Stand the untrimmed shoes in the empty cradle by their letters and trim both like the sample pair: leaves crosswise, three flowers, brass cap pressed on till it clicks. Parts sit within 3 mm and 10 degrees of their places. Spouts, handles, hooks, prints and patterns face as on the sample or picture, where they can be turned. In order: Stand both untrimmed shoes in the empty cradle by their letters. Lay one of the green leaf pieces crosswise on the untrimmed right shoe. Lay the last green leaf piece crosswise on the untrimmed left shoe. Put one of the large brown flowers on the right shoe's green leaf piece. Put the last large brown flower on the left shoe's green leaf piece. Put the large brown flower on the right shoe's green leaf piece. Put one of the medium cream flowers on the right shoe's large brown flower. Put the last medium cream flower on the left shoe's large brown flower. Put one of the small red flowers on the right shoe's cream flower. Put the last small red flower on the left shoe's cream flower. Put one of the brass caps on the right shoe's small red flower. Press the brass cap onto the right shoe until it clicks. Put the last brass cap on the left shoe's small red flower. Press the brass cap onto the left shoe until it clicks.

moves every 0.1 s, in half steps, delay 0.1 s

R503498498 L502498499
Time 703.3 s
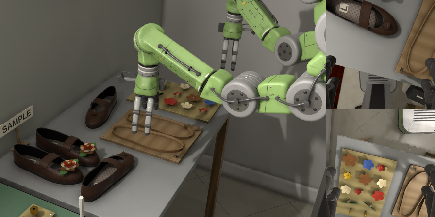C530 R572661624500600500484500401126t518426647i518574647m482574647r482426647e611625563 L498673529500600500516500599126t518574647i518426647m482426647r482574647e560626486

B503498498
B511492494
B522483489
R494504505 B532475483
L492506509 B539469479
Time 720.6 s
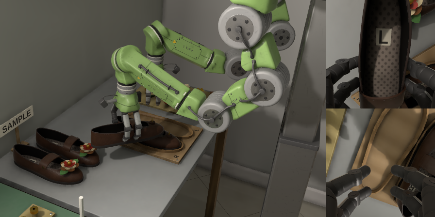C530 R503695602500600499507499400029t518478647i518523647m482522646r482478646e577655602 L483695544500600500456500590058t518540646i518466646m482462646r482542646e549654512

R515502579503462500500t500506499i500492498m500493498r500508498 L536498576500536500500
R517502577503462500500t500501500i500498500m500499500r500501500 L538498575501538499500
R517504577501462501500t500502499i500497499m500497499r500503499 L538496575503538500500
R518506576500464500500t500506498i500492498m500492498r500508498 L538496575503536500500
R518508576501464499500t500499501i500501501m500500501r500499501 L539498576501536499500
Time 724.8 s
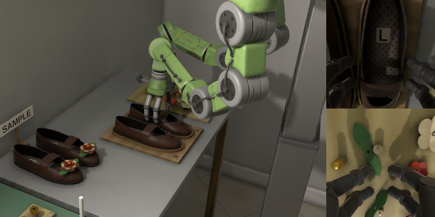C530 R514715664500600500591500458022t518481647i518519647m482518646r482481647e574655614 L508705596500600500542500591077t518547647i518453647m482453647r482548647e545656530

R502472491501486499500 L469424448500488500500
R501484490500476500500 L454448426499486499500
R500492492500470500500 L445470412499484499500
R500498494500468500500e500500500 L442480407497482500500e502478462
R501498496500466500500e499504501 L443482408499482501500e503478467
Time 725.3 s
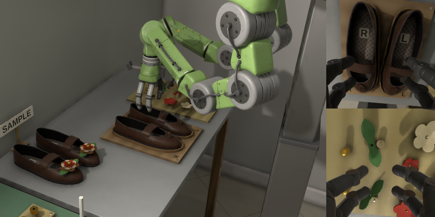C530 R514710663500600500596500471035t518475647i518525647m482525646r482475647e574653614 L500689584500600501534499594077t518547647i518453647m482453647r482547647e544649524

R504498496500466500500 L443482408499482501500
R503500494500466500500 L443482405497480500500
R501498493500466500500 L443482405497480500500
R501500493500468500500 L443482405499482501500
R503500494501468501500 L446480405499482501500
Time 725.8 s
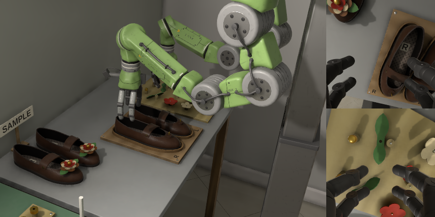C530 R514710661500600499600500503035t518475647i518526647m482525646r482474647e574653613 L484684559501600500516500599077t518547647i518453647m482453647r482547647e544644517

R503500494501468501500 L450480403497482500500
R503500494500472500500 L454478402497482500500
R501500496500478500500 L460476401499482501500
R503500497500486500500 L465474398499482501500
L469472397499482501500
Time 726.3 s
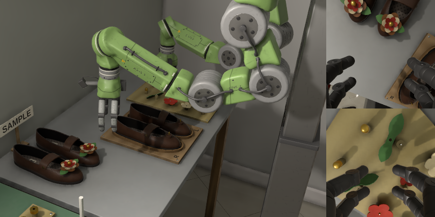C530 R514710660500600500595500533035t518475647i518526647m482525646r482474647e575652612 L469678531501600500498500600077t518547647i518453647m482453647r482547647e540639512

L472472397499482501500
L475474396497482500500
L477474398497482500500e469484477
L474472398499482501500
L474472398499482501500
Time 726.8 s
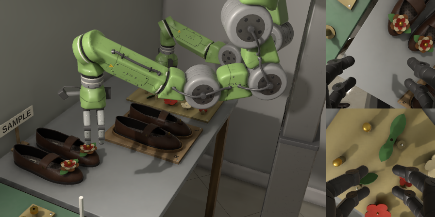C530 R515710660500600500594500535035t518475647i518526647m482525646r482474647e575652612 L461671505501600500482500598077t518547647i518453647m482453647r482547647e533633507

L474472398497482500500
L477474403497482500500
L479474410499484501500
L485480433499488501500
L491486457499492501500
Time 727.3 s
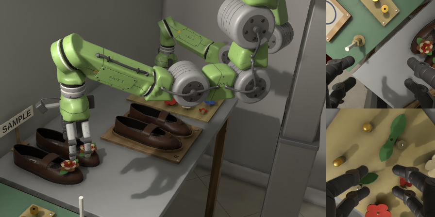C530 R514710660500600500594500535035t518475647i518526647m482525646r482474647e575652612 L453664476500600500464500593077t518547647i518453647m482453647r482547647e523626497

L498492479
hold
Re496486502
L501498501
hold
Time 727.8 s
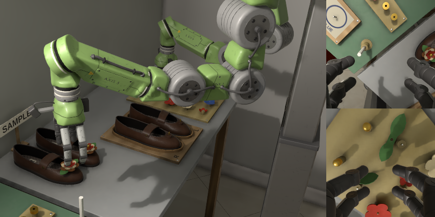C530 R514710660500600500594500535035t518475647i518526647m482525646r482474647e575652612 L452662470500600500461500592077t518547647i518453647m482453647r482547647e521625494

R500498500500502500500t500503500i500497500m500498500r500503500
R501500499500512500500t500505500i500495500m500495500r500505500
R503504497500524500500t500505500i500495500r500505500
R504506496500532500500t500504500i500495500m500495500r500505500
R505506494500534500500t500504499i500495499m500496499r500505499
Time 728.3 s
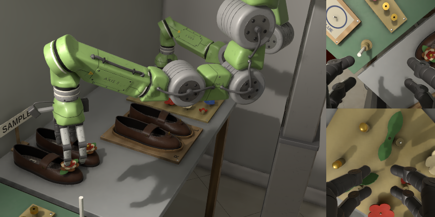C530 R515710659500600500597500526027t518479647i518522647m482522646r482478647e576652612 L452662470500600500461500592077t518547647i518453647m482453647r482547647e520625495

R504506493500536500500t500501500i500498500m500498500r500502500
R503506494500536500500
R504506496500530500500
R504506496500522500500
R503512497500512500500
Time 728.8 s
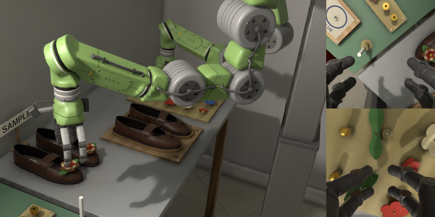C530 R515712658500600500600500494022t518481647i518519647m482519646r482481647e576654611 L452662470500600500461500592077t518547647i518453647m482453647r482547647e520625495

R501516499
R501516501
R500516503
R499516504
R497512506
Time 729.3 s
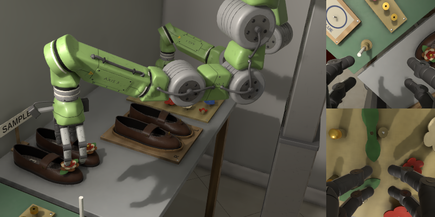C530 R515716658500600500599500489022t518481647i518519647m482519646r482481647e576655611 L452662470500600500461500592077t518547647i518453647m482453647r482547647e520625495

R498508509501496501500
R499502510501492501500
R501500511500492500500r500498501
R499500513500492500500
R498502511500490500500
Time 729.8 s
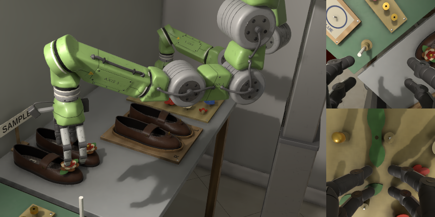C530 R514718659500600500600500492022t518481647i518519647m482519646r482483646e575655613 L452662469500600500461500592077t518547647i518453647m482453647r482547647e520625495

R500502508500490500500r500498501
R500500506r500497501
R501498501
R501486501r500497501
R501470501r500497501
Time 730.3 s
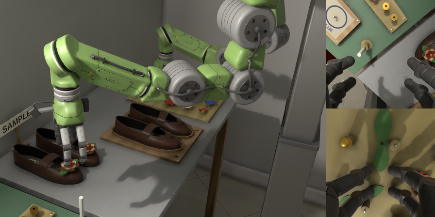C530 R513718662500600500600500499022t518481647i518519647m482519646r482482646e574655614 L452662470500600500461500592077t518547647i518453647m482453647r482547647e520625495

R502454507r500500501
R504450517r500501500
R505466545500504500500
R506486570500506500500
R506496583500506500500
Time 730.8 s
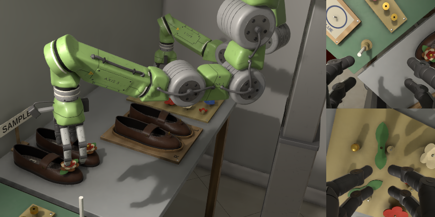C530 R514708666500600500600500498022t518481647i518519647m482519646r482480647e572652616 L452662469500600500461500592077t518547647i518453647m482453647r482547647e520625495

R507500582500508500500
R506500565
R505498542501504501500
R504496520
hold
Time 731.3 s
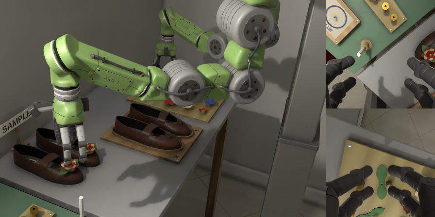C530 R515708685500600499600500492022t518481647i518519647m482519646r482481647e566649628 L452662470500600500461500592077t518547647i518453647m482453647r482547647e520625495

hold
R501500499
hold
hold
R501500501
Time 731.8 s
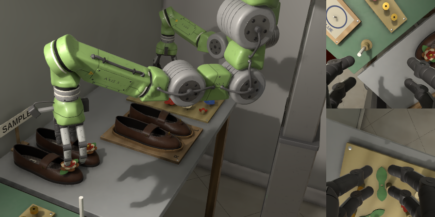C530 R515708686499600500600501492022t518481647i518519647m482519646r482481647e566649628 L452662470500600500461500592077t518547647i518453647m482453647r482547647e520625495

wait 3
Rt500497501i500503501m500503501r500498500
Rt500486504i500516504m500515504r500485504
Rt500466505i500532505m500530505r500471504
Rt500455501i500541502m500545501r500455501
Rt500463497i500535498m500538498r500462498
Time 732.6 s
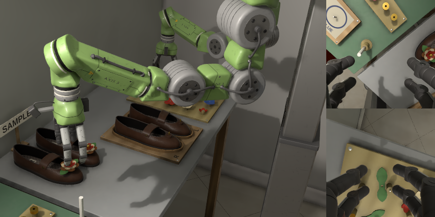C530 R515708686499600500600501492050t518467651i518532651m482532650r482468650e566649628 L452662470500600500461500592077t518547647i518453647m482453647r482547647e520625495

Rt500478495i500525495m500528495r500472495
Rt500489497i500516496m500514496r500486496
Rt500495498i500510497
Rt500497499
Rt500498499
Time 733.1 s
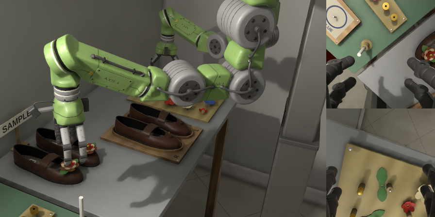C530 R515708686499600500600501492126t518428647i518571648m482572647r482428647e566649628 L452662470500600500461500592077t518547647i518453647m482453647r482547647e520625495

R503500500t500505500i500498500m500498500r500502500
R503502500t500513500i500492500m500492500r500508500
R503506500i500488500m500489500r500511500
Rt500510499i500489499m500489499r500511499
Rt500506499i500490499m500490499r500510499
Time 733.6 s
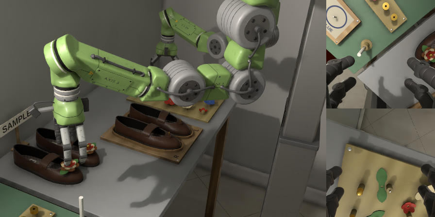C530 R515709686499600500600501492113t518437647i518566647m482566647r482434647e566649628 L452662470500600500461500592077t518547647i518453647m482453647r482547647e520625495

Rt500505500i500489500m500489500r500511500
Rt500504500i500488500m500488500r500512500
Rt500505500i500487500m500488500r500512500
R499500499t500506500i500488496m500488496r500512496
R493500493500498500500t500508500i500488491m500488491r500512491 B499498497
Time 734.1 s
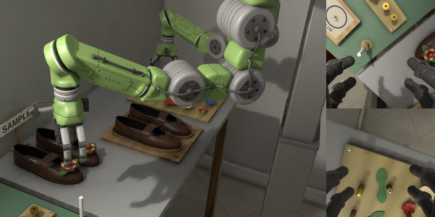C530 R515709686499600500600501492088t518445646i518549647m482549647r482451647e566649628 L452662470500600500461500592077t518547647i518453647m482453647r482547647e520625495

R484498488t500508500i500487485m500487486r500513486 B498496494
R477498484500496500500t500509497i500489488m500488488r500512488 B497495492
R470500479500494500500t500509493i500489492m500489492r500511492 B496494489
R463500473500494500500t500509490i500490498m500490497r500510497 B495492486
R456498468500494500500t500512487i500494499m500494499r500506499 B495490484
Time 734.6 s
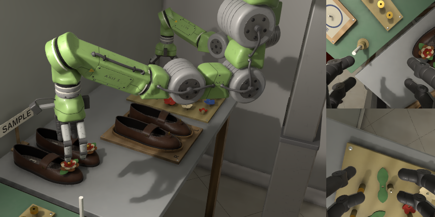C530 R514709686500600500600500493056t518459644i518530632m482530632r482470632e568649629 L452662474500600500463500593077t518547647i518453647m482453647r482547647e521625498

R452498464499494502500t500511490i500496499m500496499r500504499 B494489483
R445500460499492502500t500509494 B493489481
R441500458499492502500t500506498 B493488479
R439498455500492500500t500505500i500499500m500499500r500501500 B493487478
R438500453500490500500t500504500 B492486477
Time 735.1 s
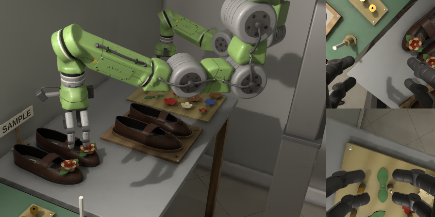C530 R514709686500600500600500492035t518473631i518523630m482523630r482477630e572648634 L452662487500600500469500595077t518547647i518453647m482453647r482547647e523625507

R435498453499490502500 B492487477
R437498454499492502500 B492487477
R437498453501492503500 B492487478
R441498455501492503500 B492487479
R445498459500492500500 B493488480
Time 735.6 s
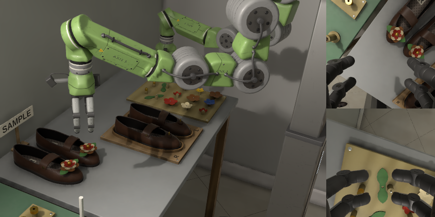C530 R514709686500600500600500492030t518477630i518523630m482523630r482477630e576646639 L454662507500600500478500598077t518547647i518453647m482453647r482547647e526625519

R448498462500492500500 B494489481
R453498466499492502500 B494490483
R459498470499494502500 B495491485
R466498475500496500500 B496493488
R475498480500496500500 B497494490
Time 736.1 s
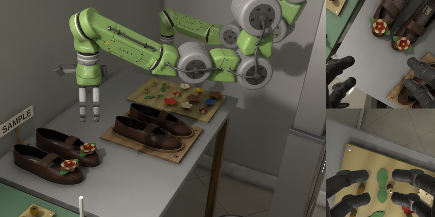C530 R514709686500600500600500492030t518477630i518523630m482523630r482477630e579643643 L457662520500600500485500599077t518547647i518453647m482453647r482547647e530625528

R481498484 B497496493
R489500490 B498497496
hold
hold
R503498499
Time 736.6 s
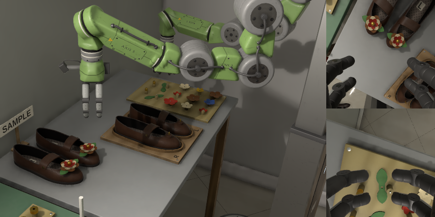C530 R515709686500600500600500492030t518477630i518523630m482523630r482477630e580642645 L458662525500600500487500599077t518547647i518453647m482453647r482547647e531625531

hold
hold
hold
R504512500
R504528500
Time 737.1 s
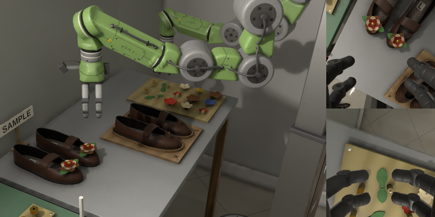C530 R514709686500600500600500492030t518477630i518523630m482523630r482477630e580642645 L458662525500600500487500599077t518547647i518453647m482453647r482547647e531625531

R504540500
R504542500
R504536500
R504526500
R503522499
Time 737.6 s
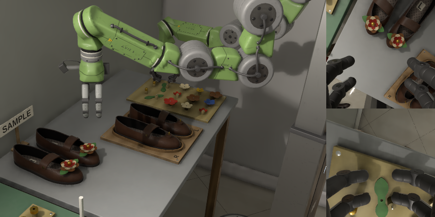C530 R515719686501600500600499492030t518477630i518523630m482523630r482477630e579644645 L458662525500600500487500599077t518547647i518453647m482453647r482547647e531625531

R503518499
hold
R503502499
Rt500502500i500498500m500497500r500502500
Rt500504500i500495500m500495500r500505500
hold
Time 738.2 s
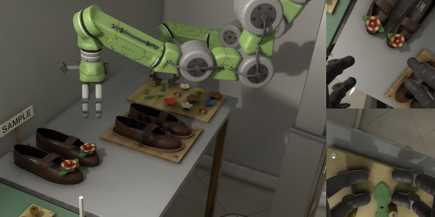C530 R515723686500600500600500492029t518478630i518523630m482523630r482478630e579644645 L458662525500600500487500599077t518547647i518453647m482453647r482547647e531625531

Rt500503500i500495500m500495500r500505500
Rt500503500
hold
Rt500498500m500499500r500501500
Rt500499499i500497498m500496498r500504498
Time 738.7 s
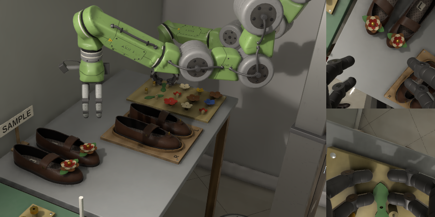C530 R515723686500600500600500492018t518483630i518517630m482517630r482483630e579644645 L458662525500600500487500599077t518547647i518453647m482453647r482547647e531625531

R504498500t500500499i500496498m500495498r500505498
R504488500t500503499i500495498m500494498r500506498
R502474501m500494498r500506498
R500460500502502501500
R502468501t500500502i500504503m500501501r500499501
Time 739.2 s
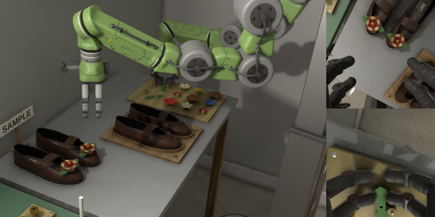C530 R515720686500600500600500492012t518484629i518512628m482515630r482485630e580644645 L458662525500600500487500599077t518547647i518453647m482453647r482547647e531625531

R503488499500502500500t500500502r500499501
Rt500500501i500504502
hold
hold
Rm500499499
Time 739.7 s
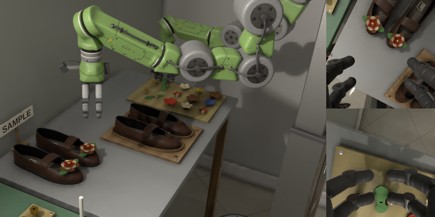C530 R515717686500600500600500490016t518484631i518515631m482517631r482483631e580644644 L458662525500600500487500599077t518547647i518453647m482453647r482547647e531625531

hold
Rt500494500i500506500m500505499r500495499
Rt500493500i500507500m500507499r500493499
hold
Rm500503500r500497500
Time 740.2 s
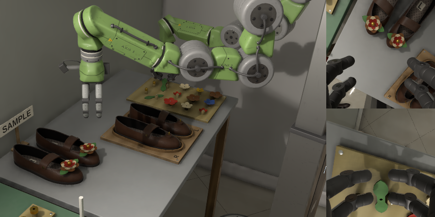C530 R515717686500600500600500490024t518480630i518519631m482520630r482480630e580644644 L458662525500600500487500599077t518547647i518453647m482453647r482547647e531625531

hold
hold
R503494499
R503488499
R502486501500498500500
R502486501
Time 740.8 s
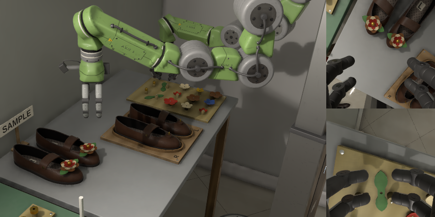C530 R515715686500600500600500490030t518477630i518523631m482523630r482477630e580644644 L458662525500600500487500599077t518547647i518453647m482453647r482547647e531625531

R503488499
R503494499
hold
hold
R503514504
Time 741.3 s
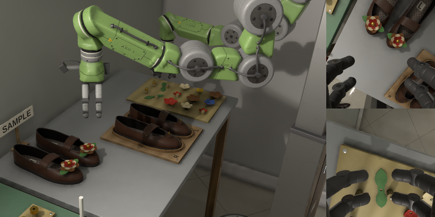C530 R515713686500600500600500491030t518477630i518523631m482523630r482477630e580643644 L458662525500600500487500599077t518547647i518453647m482453647r482547647e531625531

R503528508
R503532508499500502500
R502528505
R504524502
R504520500
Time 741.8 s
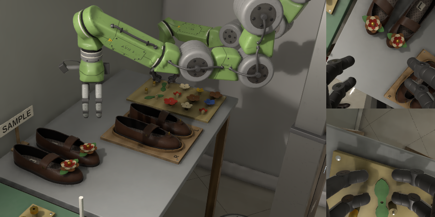C530 R515721687500600500600500491030t518477630i518523631m482523630r482477630e579644646 L458662525500600500487500599077t518547647i518453647m482453647r482547647e531625531

R503512499
hold
hold
Rt500504500i500498500m500498500r500502500
Rt500507500i500495500m500495500r500505500
hold
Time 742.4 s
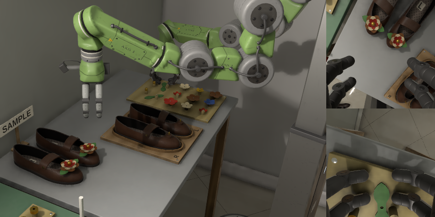C530 R515723687500600500600500491029t518478630i518522630m482523630r482478630e579644646 L458662525500600500487500599077t518547647i518453647m482453647r482547647e531625531

Ri500496501m500496501r500504501
Rt500499500i500499500m500499500r500501500
Ri500497499m500497499r500503499
R505500498t500501499i500495498m500495498r500505498
R503488499r500505498
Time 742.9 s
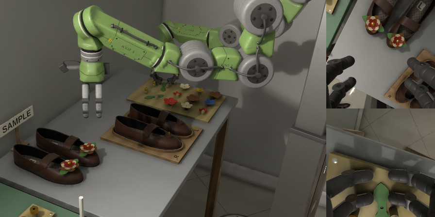C530 R515723687500600500600500491019t518483630i518518630m482518630r482482630e579644646 L458662525500600500487500599077t518547647i518453647m482453647r482547647e531625531

R503474499i500496499m500495498r500505498
R502458501500502500500
R503446499500504500500t500501500
R503450499500504500500m500496499
R504476497
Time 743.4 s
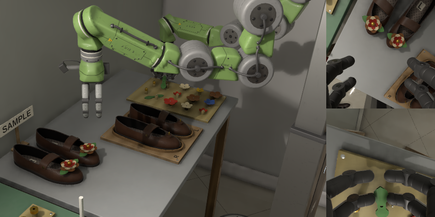C530 R515715687499600500599501489012t518485629i518512628m482516629r482484630e580643645 L458662525500600500487500599077t518547647i518453647m482453647r482547647e531625531

Rt500499501i500503502m500500501r500500501
Rm500500501
R503494499i500503502r500500501
R502478496500502500500
R503464486500504500500r500502500
